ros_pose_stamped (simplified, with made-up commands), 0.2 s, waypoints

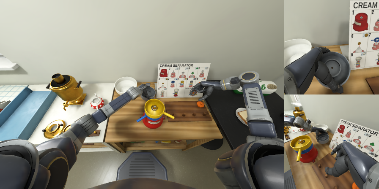R 471 -343 233, -30 49 -82, 86 52 0, 32, tips 15 14 124, 15 79 125, 6 44 74, -10 40 66, -21 39 60. L 615 -50 88, 11 -56 -82, -98 -20 0, 96, tips 17 24 117, 22 -115 119, 4 -114 122, -13 -111 120, -28 -105 102. Base. Head 0 52. Camera 109 -2 712, 61 0 -79, 0 -100 0
right_pose: {position: {x: 0.4709, y: -0.3427, z: 0.2327}, orientation: {x: -0.468, y: -0.831, z: -0.146, w: 0.263}}
right_gripper: {position: 0.0323}
right_thumb: {thumb_x: 0.0147, thumb_y: 0.0140, thumb_z: 0.1240}
right_index: {index_x: 0.0149, index_y: 0.0790, index_z: 0.1251}
right_middle: {middle_x: 0.0060, middle_y: 0.0437, middle_z: 0.0740}
right_ring: {ring_x: -0.0097, ring_y: 0.0404, ring_z: 0.0659}
right_little: {little_x: -0.0214, little_y: 0.0388, little_z: 0.0597}
left_pose: {position: {x: 0.6148, y: -0.0504, z: 0.0879}, orientation: {x: 0.738, y: -0.603, z: 0.234, w: 0.191}}
left_gripper: {position: 0.0960}
left_thumb: {thumb_x: 0.0165, thumb_y: 0.0244, thumb_z: 0.1168}
left_index: {index_x: 0.0221, index_y: -0.1149, index_z: 0.1195}
left_middle: {middle_x: 0.0038, middle_y: -0.1142, middle_z: 0.1219}
left_ring: {ring_x: -0.0129, ring_y: -0.1106, ring_z: 0.1202}
left_little: {little_x: -0.0278, little_y: -0.1046, little_z: 0.1019}
base: {forward: 0.0000, left: 0.0000, turn_left: 0.000}
head: {pan: -0.001, tilt: 0.908}

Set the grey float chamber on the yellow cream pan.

right_pose: {position: {x: 0.4707, y: -0.3426, z: 0.2329}, orientation: {x: -0.469, y: -0.831, z: -0.146, w: 0.263}}
right_gripper: {position: 0.0321}
right_thumb: {thumb_x: 0.0148, thumb_y: 0.0141, thumb_z: 0.1240}
right_middle: {middle_x: 0.0061, middle_y: 0.0437, middle_z: 0.0741}
right_ring: {ring_x: -0.0098, ring_y: 0.0406, ring_z: 0.0657}
right_little: {little_x: -0.0210, little_y: 0.0393, little_z: 0.0594}
left_pose: {position: {x: 0.6107, y: -0.0513, z: 0.1411}, orientation: {x: 0.736, y: -0.606, z: 0.232, w: 0.192}}
left_thumb: {thumb_x: 0.0124, thumb_y: 0.0217, thumb_z: 0.1168}
left_index: {index_x: 0.0209, index_y: -0.0964, index_z: 0.1251}
left_middle: {middle_x: 0.0048, middle_y: -0.1017, middle_z: 0.1247}
left_ring: {ring_x: -0.0119, ring_y: -0.1039, ring_z: 0.1221}
left_little: {little_x: -0.0277, little_y: -0.1050, little_z: 0.1023}
base: {forward: -0.0001, left: -0.0002, turn_left: 0.000}
head: {pan: 0.002, tilt: 0.908}
